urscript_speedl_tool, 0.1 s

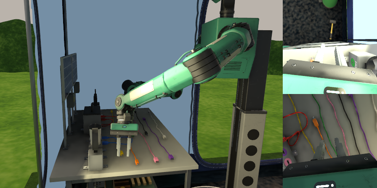R -68 421 1397, -1 92 38, 100 1 -2, 28. L -65 424 862, -1 93 -37, -100 0 3, 28. Base. Camera 509, 0 20 98, 100 -2 0

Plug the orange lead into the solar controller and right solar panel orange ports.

speedl(in_tool([-0.003, 0.000, -0.001, 0.00, 0.00, 0.00]), a=5) # right
rq_move(191) # right
speedl(in_tool([0.000, 0.000, 0.000, 0.00, 0.00, 0.00]), a=5) # left
rq_move(191) # left
set_base([-0.001, -0.017, 0.02])
